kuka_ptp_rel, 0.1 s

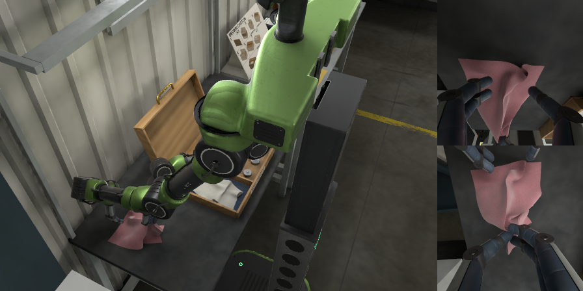R joints -47 9 85 28 -60 129, 405 189 109, 11 6 -99, 0 -100 -6, 0, tips 0 -5 145, 12 5 147, -12 6 147. L joints 4 27 51 42 -98 91, 540 182 68, -33 -5 -94, 1 -100 5, 60, tips 0 39 146, 12 -37 147, -12 -38 147. Torso joints 812. Base. Camera -180 788 1357, 31 -62 -73, -89 -45 0

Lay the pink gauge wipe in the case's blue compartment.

L: GRIP(60.1)
